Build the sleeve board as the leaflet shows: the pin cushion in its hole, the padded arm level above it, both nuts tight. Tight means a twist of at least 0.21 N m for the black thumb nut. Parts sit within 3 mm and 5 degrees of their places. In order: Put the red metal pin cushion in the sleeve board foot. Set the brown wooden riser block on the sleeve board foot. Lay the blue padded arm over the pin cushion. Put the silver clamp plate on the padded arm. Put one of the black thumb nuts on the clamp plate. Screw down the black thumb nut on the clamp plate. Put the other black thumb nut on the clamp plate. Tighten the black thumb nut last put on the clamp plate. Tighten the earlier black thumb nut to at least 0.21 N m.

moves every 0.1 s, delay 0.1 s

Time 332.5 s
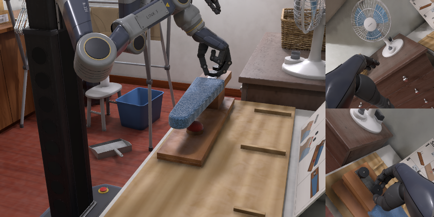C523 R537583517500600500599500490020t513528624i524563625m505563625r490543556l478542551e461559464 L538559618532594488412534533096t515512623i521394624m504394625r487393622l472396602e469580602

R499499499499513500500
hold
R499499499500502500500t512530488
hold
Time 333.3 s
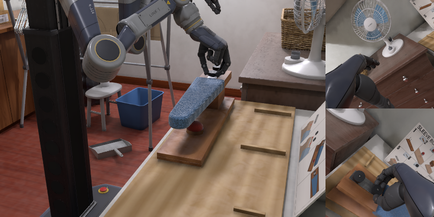C523 R537584517500600500595500468020t513528624i524563625m505563625r490543556l478542551e464560468 L538559618532594488412534533096t515512623i521394624m504394625r487393622l472396602e469580602

R499499500500507500500
Rt514531487
hold
hold
Rt515531487m500486494
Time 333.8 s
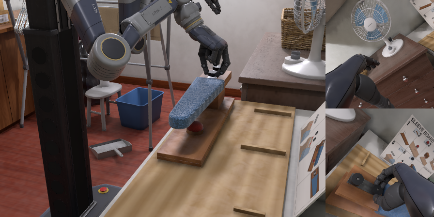C523 R537583517500600500591500459020t513528624i525563625m506563625r490543556l478542551e467560470 L538559618532594488412534533096t515512623i521394624m504394625r487393622l472396602e469580602

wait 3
R499499500500508500500t516531486i496482493
R499499500500513500500
R499499501500510500500
hold
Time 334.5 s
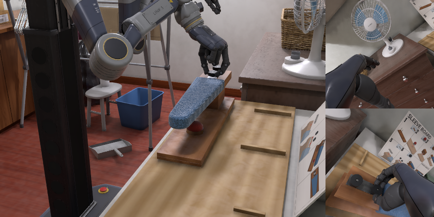C523 R537583517500600500587500451020t514528624i524563625m506563625r490543556l478542551e469560472 L538559618532594488412534533096t515512623i521394624m504394625r487393622l472396602e469580602

hold
Rt513524491i497486495m499489495
Rt505508498i499495499m500496499
Rt500499500i500501500m500501500
R499498500t500498500i500502500m500502500
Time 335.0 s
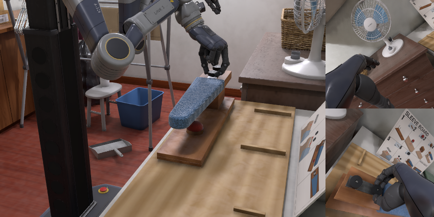C523 R537583517500600500586500449021t513528624i524563625m506564625r490543556l478542551e469560473 L538559618532594488412534533096t515512623i521394624m504394625r487393622l472396602e469580602

R499496500500496500500t501497500i500503500m500503500
R499493500500491500500t501497500i500504500m500504500
R499491500500486500500t502494500i500507500m500507500r500498504l500499504
R499490500500483500500t502496501r500499504l500499503
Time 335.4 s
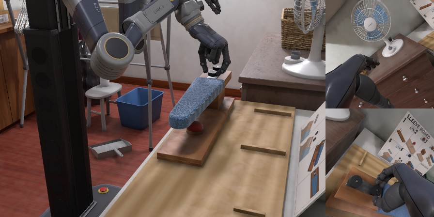C523 R537581517500600500590500457029t513524624i524568626m506568626r490543556l478542551e468560471 L538559618532594488412534533096t515512623i521394624m504394625r487393622l472396602e469580602

R499489500500482500500r500498507l501498506e496493486
R500490501500482500500r500500504l501499503e496492486
R500493504500482500500r500500503l500500503e496494489
R501495506500482499500i499500500r500500502l500500502e497495491
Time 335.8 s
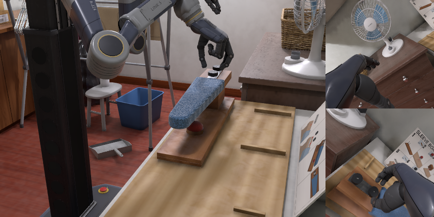C523 R538578518500600500598500479037t515520625i524572625m506573625r490541562l478539557e467557466 L538559618532594488412534533096t515512623i521394624m504394625r487393622l472396602e469580602

R502496507500482500500r500500502l501499502
R503498508500482500500r500500502l501499502
R503499510500482500500
R502500510501483500500r500499501
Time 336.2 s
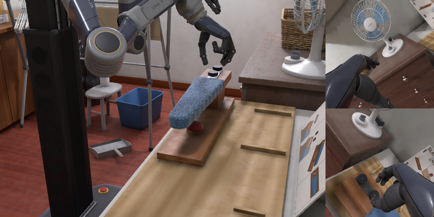C523 R539576521500600499600500507038t515520625i523573625m506573625r490541565l479539559e466555463 L538559618532594488412534533096t515512623i521394624m504394625r487393622l472396602e469580602

R502499510501483500500
R503499510500482500500r500499501
R503499511500482500500e505491495
R503500510500482499500e505491495
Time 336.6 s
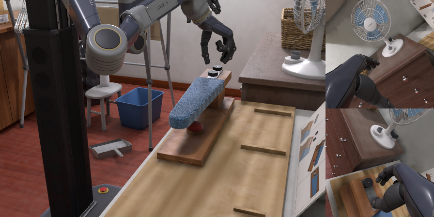C523 R541576526500600500593501536037t515520625i523573625m506573625r490540566l479539560e468552461 L538559618532594488412534533096t515512623i521394624m504394625r487393622l472396602e469580602

R503500510500482499500
R502499510501483500500
R502499508501486500500
R501500506500489500500
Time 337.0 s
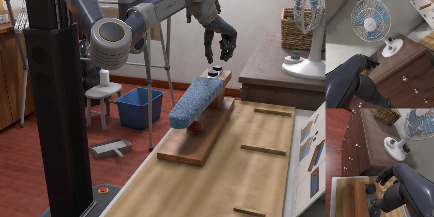C523 R542576530500600500581500559037t515520625i523573625m506573625r490540566l479539560e471549460 L538559618532594488412534533096t515512623i521394624m504394625r487393622l472396602e469580602

hold
R499499501
hold
hold
R499505500
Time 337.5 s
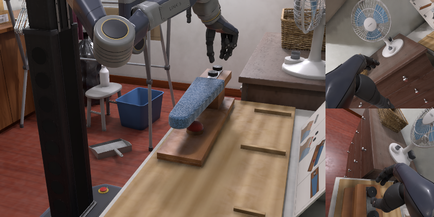C523 R543576531500600500576500565037t515520625i523573625m506573625r490540566l479539560e472548461 L538559618532594488412534533096t515512623i521394624m504394625r487393622l472396602e469580602

R499510501
R499511501
R499510500
R499510499
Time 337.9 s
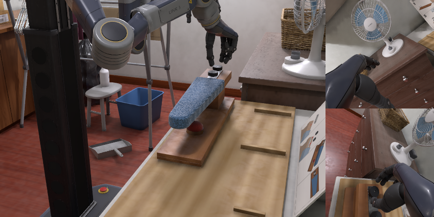C523 R543580532500600500576500565037t515520625i523573625m506573625r490540566l479539560e471550461 L538559618532594488412534533096t515512623i521394624m504394625r487393622l472396602e469580602

R499508499
R499505500
hold
hold
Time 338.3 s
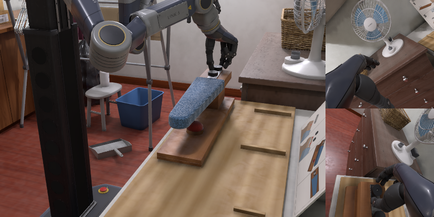C523 R543583531500600500576500564037t515520625i523573625m506573625r490540566l479539560e469552462 L538559618532594488412534533096t515512623i521394624m504394625r487393622l472396602e469580602

hold
R498499500t500506500i500495500m500495500
R498498500
Rt500506500i500495500m500495500
R499499500500501500500t500505500i500495500m500495500
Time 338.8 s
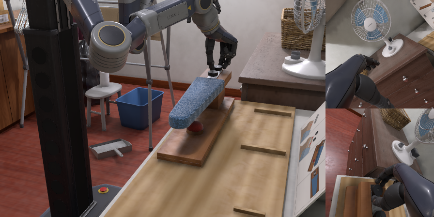C523 R543583531500600500576500565028t515525625i523568626m506568625r490540566l479539560e469552462 L538559618532594488412534533096t515512623i521394624m504394625r487393622l472396602e469580602

Rt500501500i500495500m500495500
Ri500494500m500495500
Rt500508498i500497499m500497499
R499500500500502500500t502521494i499492497m500493496r500501498l500501498
